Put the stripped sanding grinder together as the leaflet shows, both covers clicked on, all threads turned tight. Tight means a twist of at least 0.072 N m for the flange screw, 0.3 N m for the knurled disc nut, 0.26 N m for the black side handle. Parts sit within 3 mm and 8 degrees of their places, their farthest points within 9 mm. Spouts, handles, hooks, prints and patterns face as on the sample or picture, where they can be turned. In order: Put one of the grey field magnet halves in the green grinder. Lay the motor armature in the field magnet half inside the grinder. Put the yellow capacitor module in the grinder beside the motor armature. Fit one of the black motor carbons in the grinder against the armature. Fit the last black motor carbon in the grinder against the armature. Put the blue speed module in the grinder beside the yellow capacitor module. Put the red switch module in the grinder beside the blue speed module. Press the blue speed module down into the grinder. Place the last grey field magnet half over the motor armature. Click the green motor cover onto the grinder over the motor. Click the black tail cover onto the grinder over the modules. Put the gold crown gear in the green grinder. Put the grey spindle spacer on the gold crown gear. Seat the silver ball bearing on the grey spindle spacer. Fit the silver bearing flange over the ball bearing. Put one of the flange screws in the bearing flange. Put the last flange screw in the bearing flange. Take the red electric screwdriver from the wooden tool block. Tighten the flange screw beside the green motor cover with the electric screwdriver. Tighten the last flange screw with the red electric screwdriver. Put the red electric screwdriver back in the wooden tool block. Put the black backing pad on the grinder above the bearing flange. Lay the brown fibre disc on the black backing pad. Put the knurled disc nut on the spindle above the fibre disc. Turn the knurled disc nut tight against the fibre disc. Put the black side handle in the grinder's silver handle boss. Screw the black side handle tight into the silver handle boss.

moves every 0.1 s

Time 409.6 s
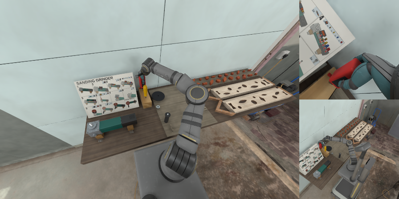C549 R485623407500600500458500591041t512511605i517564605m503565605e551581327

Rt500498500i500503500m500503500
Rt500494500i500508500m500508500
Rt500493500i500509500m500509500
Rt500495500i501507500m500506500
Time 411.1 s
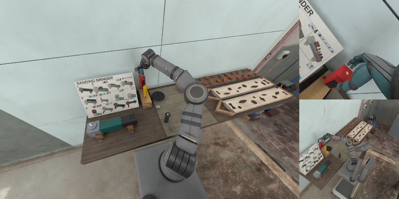C549 R485609407500600500458500591057t513504605i518574606m503574605e549578326

R500475500
hold
R500494500
hold
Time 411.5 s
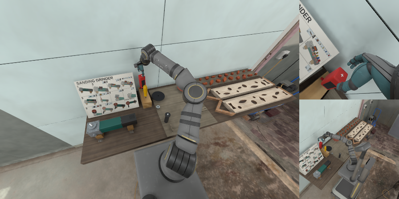C549 R485605407500600500458500591057t513504605i518574606m503574605e547576325

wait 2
R501500500t500501500i500501500
Rt513506501i500508499m501504500
Rt536527495i501519495m500516500
Rt546548481i503534486m500537494
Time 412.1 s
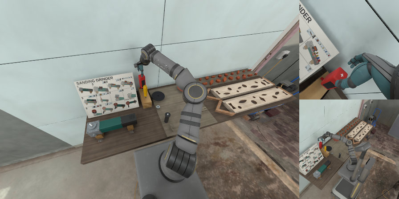C549 R485604407500600500458500591057t527510605i518581604m503579606e547576325

Rt533563466i504537479m500544486
Rt502561461m501535484
Rt488541472i502513489
Rt486521485m500507494
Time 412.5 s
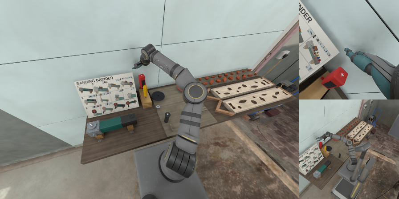C549 R485605407500600500458500591026t556579567i522617585m503617597e547576326

Rt493505498i497492508m500501499
Rt496490507i492468521m499470510
Rt491477511i493440523m500432496
Rt482466508i496433513m502424469
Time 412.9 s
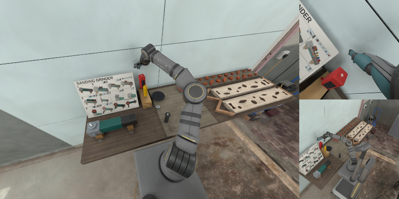C549 R485605407500600500458500591000t545577571i515590603m503586606e547576325

Rt474463498i499454502m502451458
Rt479472496m502483469
Rt486483495i500492498
Rt493492498i500498499m500499496
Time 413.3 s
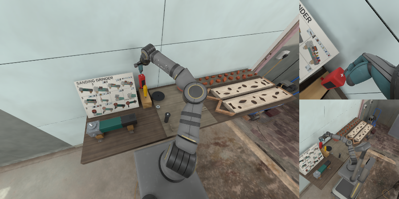C549 R485605407500600500458500591000t522539571i514543605m505537565e547576325

R501499500t496498497
R507495499500501500500t499499498
R515493498500502500500t499500498
R531498496500504500500i500501500
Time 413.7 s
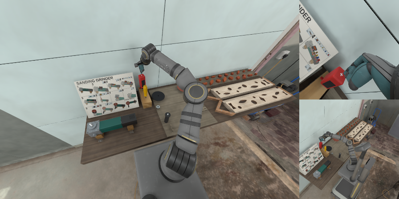C549 R487608405500600500458500591000t518536568i515539604m505536563e549579323

R544508494500506500500i500501500
R550524493500507500500i500501500
R549538493499507500500i500501500
R544550493499506500500i499503501
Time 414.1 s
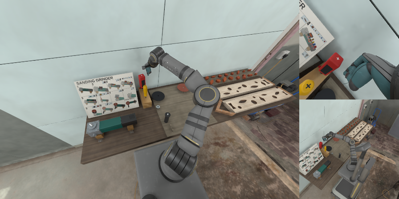C549 R500608405500600501465500594000t518536568i515537604m505536563e558575320

R539557494499505500500
R535561494500504500500
R532563495500504500500i500501500
R529563495500504500500i500501500
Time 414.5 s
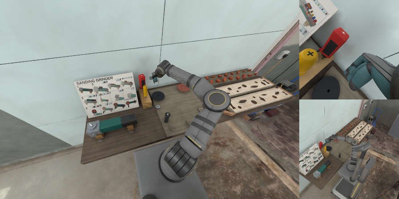C549 R511626403501600500470500595000t518537568i515539604m505536563e567579316

R527564495
R523562496500503500500i500501501e515520498
R518558497i500501500
R512548498500502500500
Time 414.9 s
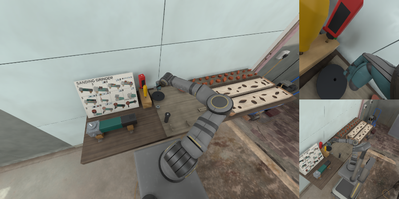C549 R519649400501600500472500596000t518537567i515538604m505536563e574588313

R506536499i499502501
R503522499i500500501
R501512500
Ri500501500
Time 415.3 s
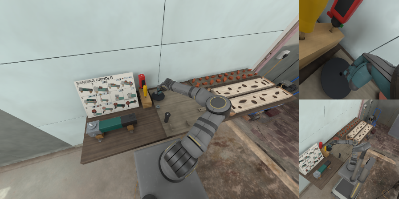C549 R521658400500600500473500596000t518537567i515539604m505536563e575591314

Ri500501500
R500500500
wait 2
R500505503i499503501
R499511505
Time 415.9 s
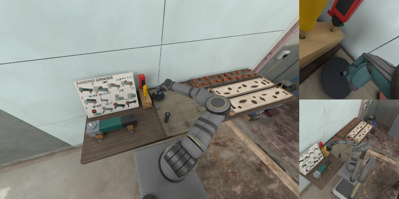C549 R521658400501600500473500596000t518537567i515538604m505536563e575591314

R499515505i500501501
R499515503500500501500i500501500
R500512501i500501500
R501509500
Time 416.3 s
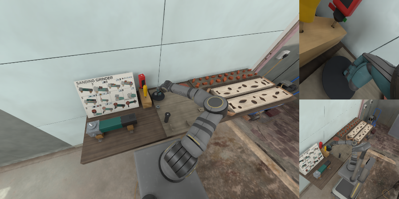C549 R521663401500600500473500596000t518537567i515539604m505536563e574593315

R504505499
R506502498i499503501
R509502497
R512501496
